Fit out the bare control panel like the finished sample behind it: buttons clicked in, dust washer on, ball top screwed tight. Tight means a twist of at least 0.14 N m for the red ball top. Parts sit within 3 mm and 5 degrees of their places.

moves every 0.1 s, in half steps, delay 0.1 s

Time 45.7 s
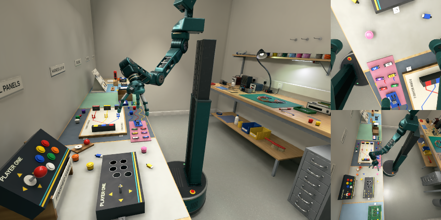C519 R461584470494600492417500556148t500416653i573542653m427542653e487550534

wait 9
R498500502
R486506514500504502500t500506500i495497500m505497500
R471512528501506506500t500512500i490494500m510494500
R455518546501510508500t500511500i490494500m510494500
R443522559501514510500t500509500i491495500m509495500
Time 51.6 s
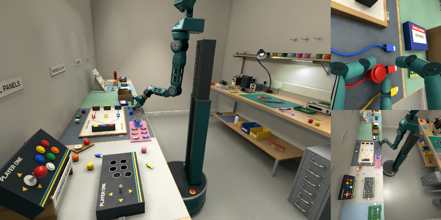C519 R431634644437561548528461588037t500473653i523513653m476514653e524582591

Rt500508498i493496497m508495497
Rt500511496i488493495m513492494
Rt500512496i488493495m515491494
Rm515491494
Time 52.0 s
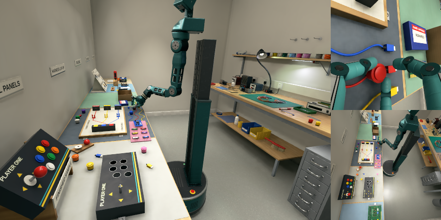C519 R431634644437561548528461588031t500475652i517510650m477513652e524582591

R502496500t500511496
R502480496502500500500i499500500m514492494
R501462490502498500500t500509496i502501501m511493495
R500448468500490500500t500507497i505503502m509495496
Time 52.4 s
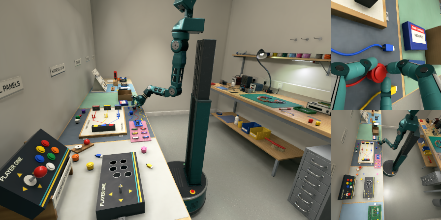C519 R432632644437561548528460587024t500475652i509505647m477513652e524582590

R501442443500484500500t500506498i506503503m508495497
R503444421500480500500t500507498i503502502
R503452407500478500500t500510496i498499499m513493494
R502460399500476500500t500511496i495497498m514492494
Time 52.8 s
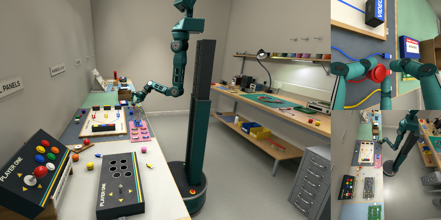C519 R432620632433561541519460590029t500475653i514508649m477513652e529582587

R502466399500476500500t500510496i497498498m513493495
R502472399500476500500m512493495
R502474397498476500500t500509497i502501501m511494496
R502476395498476500500t500508497m510494496
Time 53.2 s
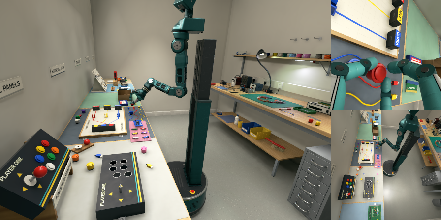C519 R432612609427561529503460591025t500475652i511506647m477513652e535582585

R502478395500476500500
R504480395500476500500
R502482395498478500500i501501500
R502484395498478500500t500507497
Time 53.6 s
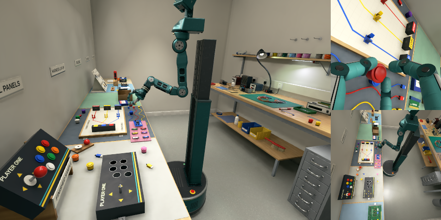C519 R433607586423562516487460591027t500475652i512507649m477513652e538581587

R502484395500476502500
R502486395500476500500t500508497i499500500m511494496
R502488395498476500500t500511496i497498498m513492494
R501488393498476500500i496498498m514492494
